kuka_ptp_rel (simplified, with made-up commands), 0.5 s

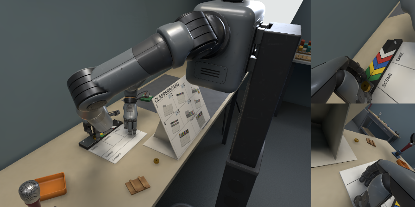R joints 57 30 -93 77 112 -43 -84, 427 -14 20, 0 0 -100, -50 87 0, 34, tips 17 21 123, 26 71 124, 6 72 125, -13 40 66. L joints 48 51 -99 87 3 -24 87, 536 143 40, -1 0 -100, -91 42 1, 34, tips 17 -21 123, 26 -72 125, 6 -72 125, -13 -40 66. Torso joints 854. Base. Camera -115 779 711, 41 -77 -49, -87 -49 4

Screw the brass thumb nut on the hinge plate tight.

R: GRIP(34.9)
R: SET_middle({middle_x 0.0, middle_y 1.3, middle_z -0.1})
L: PTP_REL {A1 -8.15, A2 -14.35, A3 13.65, A4 -2.58, A5 7.81, A6 -45.23, A7 29.17}
L: GRIP(34.2)
